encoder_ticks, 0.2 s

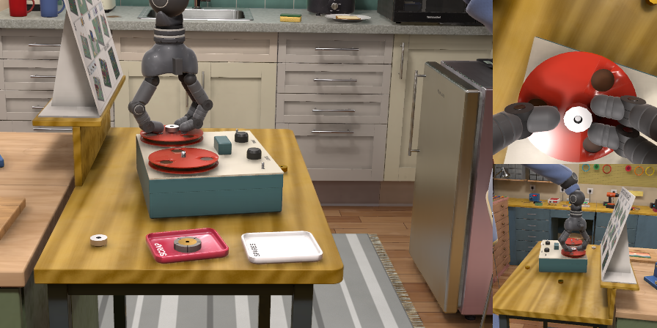R joints 131 16 -134 99 -55 34 -49, 793 -78 100, 0 0 -100, -80 -60 1, 27, tips 0 -26 158, 15 24 160, -15 24 160. Torso joints 547. Base. Camera 355 1443 512, 18 -94 -29, -98 -19 2
3537,2234,525,3175,1428,2434,1492,27,0,-26,158,15,24,160,-15,24,160,547,0,0,2048

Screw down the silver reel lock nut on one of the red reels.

3562,2213,481,3182,1482,2450,1207,28,0,-26,158,15,24,160,-15,25,160,548,0,0,2048
